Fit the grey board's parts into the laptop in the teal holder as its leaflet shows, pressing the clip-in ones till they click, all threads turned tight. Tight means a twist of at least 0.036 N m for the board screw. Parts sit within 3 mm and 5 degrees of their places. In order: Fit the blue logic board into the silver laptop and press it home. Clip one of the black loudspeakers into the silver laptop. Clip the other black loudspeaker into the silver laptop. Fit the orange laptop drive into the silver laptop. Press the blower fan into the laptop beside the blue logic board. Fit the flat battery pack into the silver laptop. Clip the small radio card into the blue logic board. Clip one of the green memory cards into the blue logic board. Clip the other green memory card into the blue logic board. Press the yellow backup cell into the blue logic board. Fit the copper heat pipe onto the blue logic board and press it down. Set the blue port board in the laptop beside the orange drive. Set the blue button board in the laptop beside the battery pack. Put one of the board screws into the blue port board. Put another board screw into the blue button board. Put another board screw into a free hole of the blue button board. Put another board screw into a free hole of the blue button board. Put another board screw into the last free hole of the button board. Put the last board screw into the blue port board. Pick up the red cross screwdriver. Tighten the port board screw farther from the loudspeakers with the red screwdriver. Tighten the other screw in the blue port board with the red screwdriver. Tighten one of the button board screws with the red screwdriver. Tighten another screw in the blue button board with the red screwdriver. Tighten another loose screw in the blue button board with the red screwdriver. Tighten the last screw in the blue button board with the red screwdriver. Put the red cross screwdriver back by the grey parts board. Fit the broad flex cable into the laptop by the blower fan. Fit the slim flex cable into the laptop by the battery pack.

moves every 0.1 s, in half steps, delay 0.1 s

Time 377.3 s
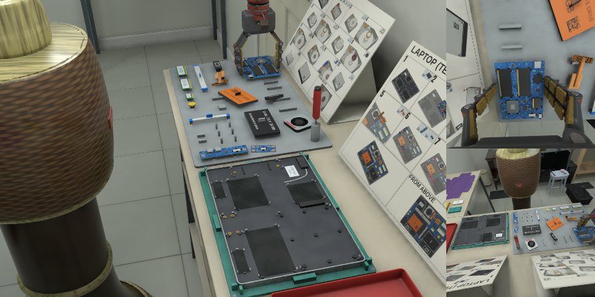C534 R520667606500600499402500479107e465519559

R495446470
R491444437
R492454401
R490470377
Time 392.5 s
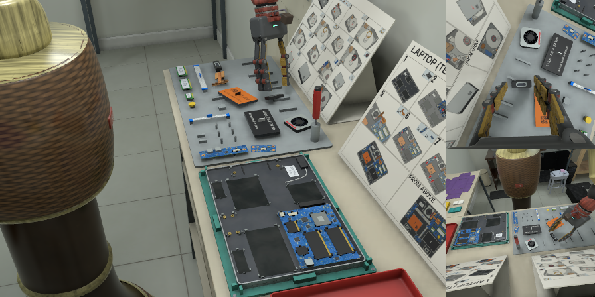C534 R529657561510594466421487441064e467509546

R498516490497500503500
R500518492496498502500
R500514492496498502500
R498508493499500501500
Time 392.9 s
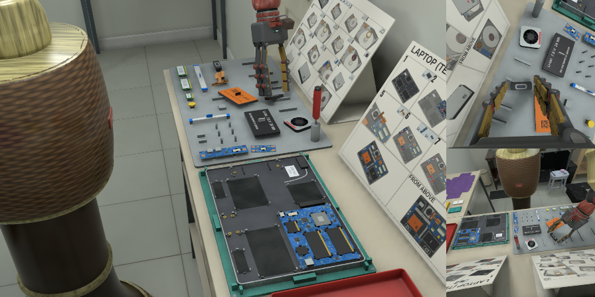C534 R529661560509593464421485440064e469512547

R497504494
R498500496
hold
R499496499500500500484
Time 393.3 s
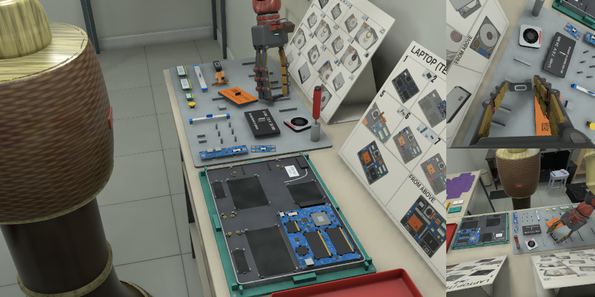C534 R529662559508593464421484441064e469514547

R499496499
hold
hold
hold
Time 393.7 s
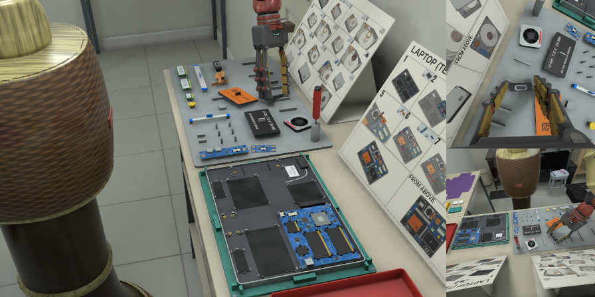C534 R529662559508593464421484441063e469514547

hold
hold
hold
hold
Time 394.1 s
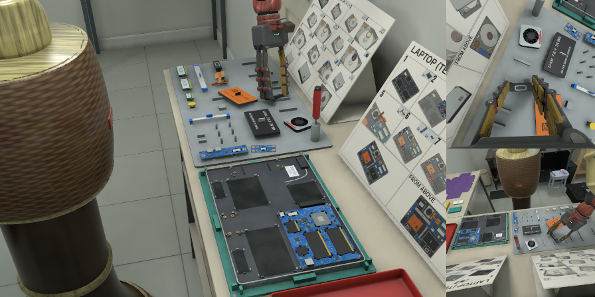C534 R529662559508593464421484441055e469514547

R499496499500500500504
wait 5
R497482497
R496466493
R489448476503504497500
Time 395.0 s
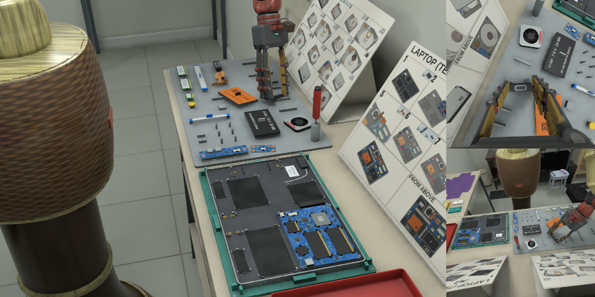C534 R529662559508593463421483441055e469514547

R479444450504512496500
R468452420507526493500
R459468398510540490500
R456484389512550487500
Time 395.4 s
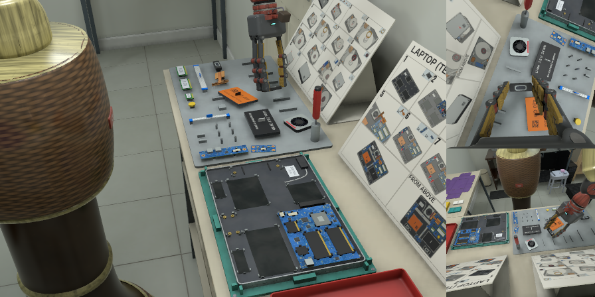C534 R526652551509594466416489447055e466501540

R457490391514556485500
R459496395514560485500
R458498396514564485500
R459496398515566487500
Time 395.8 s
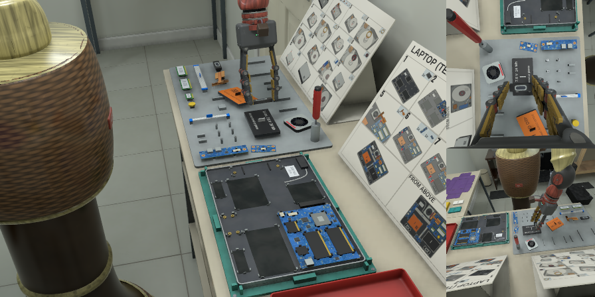C534 R517650528507596473401502483055e464492525

R460496399517568488500
R462496401515568490500
R459498401514568491500
R460498402513568493500
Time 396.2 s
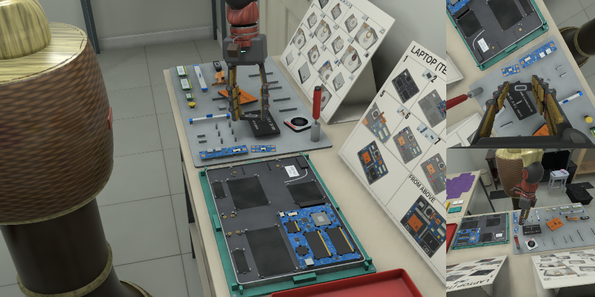C534 R509650508504598482406510532055e462486509

R459498401514568494500
R459498398513566495500
R458498396511564497500
R459500398511560500500
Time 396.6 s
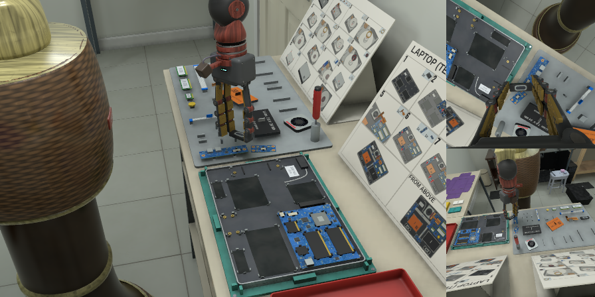C534 R501650488502600491433508573055e460483492

R460502399510554501500
R465508409507544501500
R468512423504534501500
R473518441503524500500
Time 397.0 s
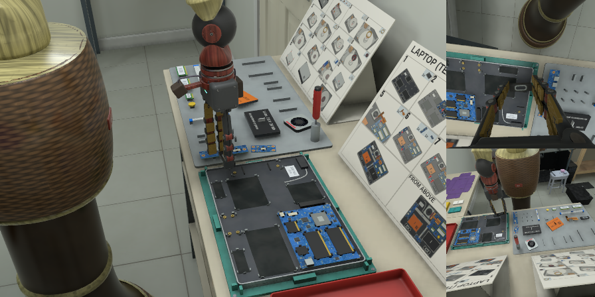C534 R493651467500600498466502594055e459482475

R480520457500516500500
R488522475500508500500
R494520489
R496516499
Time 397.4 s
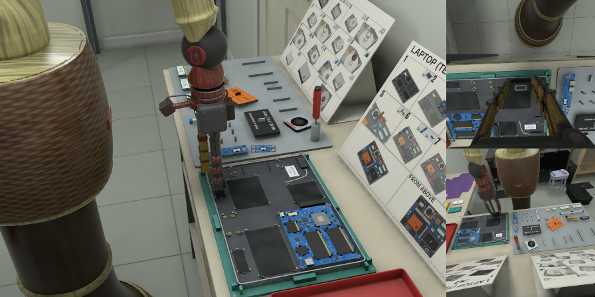C534 R489656457500600500479500598055e459486466

R497508500
R499502501
hold
R499498501
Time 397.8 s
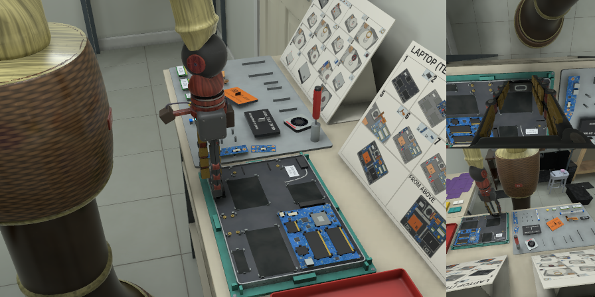C534 R488659457500600500479500598055e460488466

hold
hold
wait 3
R496498504
hold
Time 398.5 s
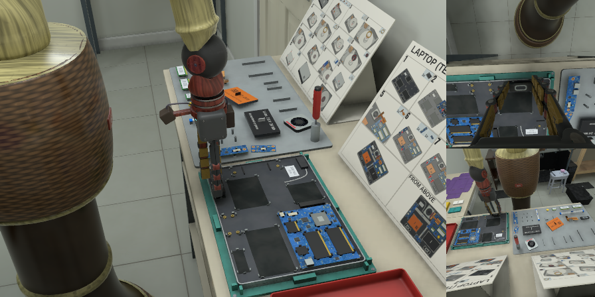C534 R489659457500600500479500598055e460488466

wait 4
R499496501
hold
hold
R500500503
R500504506499500501500
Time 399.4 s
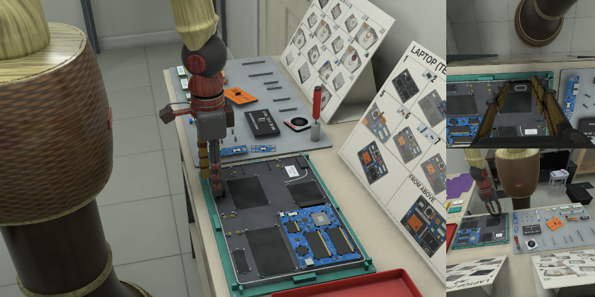C534 R488659457500600500479500598055e461488466

R499506504
R497506503500500503500
R497506503
R499506501500500500500
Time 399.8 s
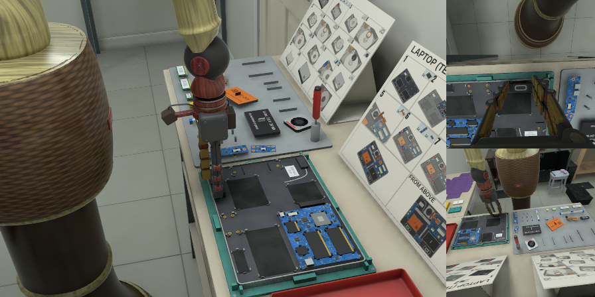C534 R489661458499600500479500598055e462490466

R499504501
R499504501
R499506501
R499510501
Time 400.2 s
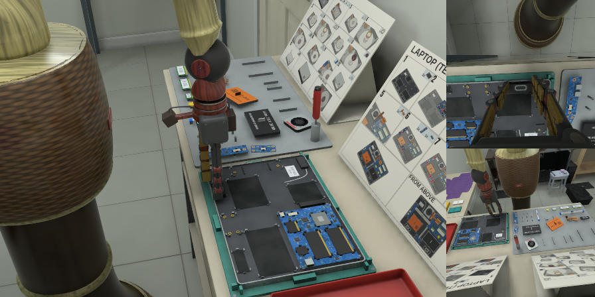C534 R489662458499600500479500598055e463491466

R500514500
R500516500
hold
hold
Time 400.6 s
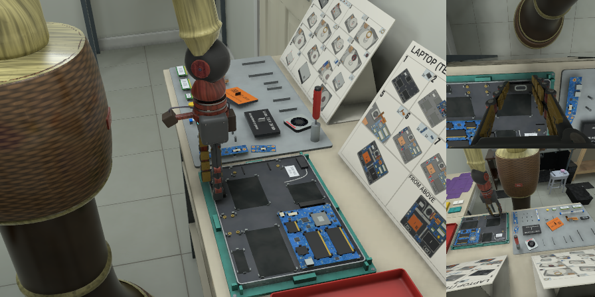C534 R489662458499600500479500598055e463491466

R500516500
R500518500
R500520500
R500522500
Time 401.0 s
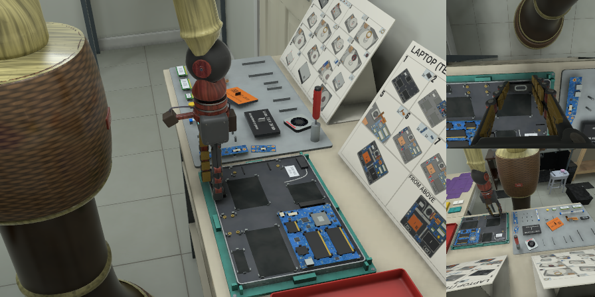C534 R489662458498600500479500598055e463492466

hold
hold
R500514500500500500510
R499506501500500500507
R499506501500500497500
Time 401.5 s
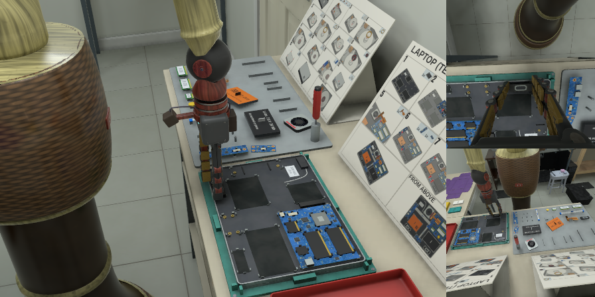C534 R489662458498600500479500598055e463492466

hold
hold
hold
hold
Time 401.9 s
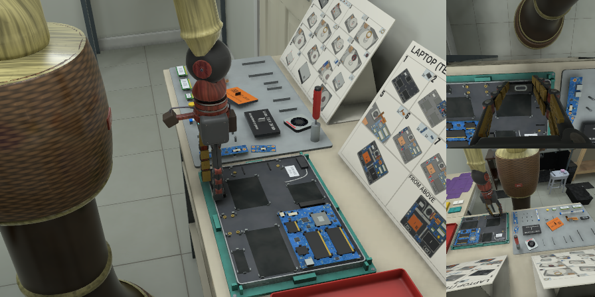C534 R489662458498600500478500598062e463491466

hold
R499498499
R499492499
R499486501
R497482503500500500460
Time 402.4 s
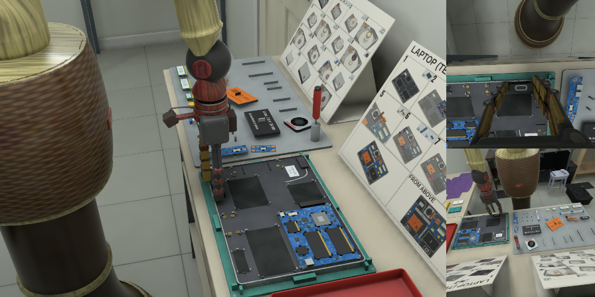C534 R489662458498600500478500598062e463491466

R497486503500500500460
R499492501500500500460
hold
R501498501500500500460
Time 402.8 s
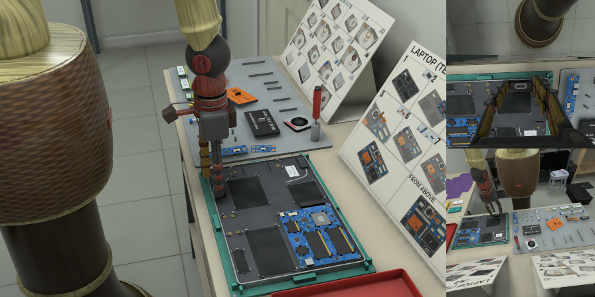C534 R489660458499600500478500598058e462489467

R503498503501500499462
R504498501
R504496501500500497500
hold
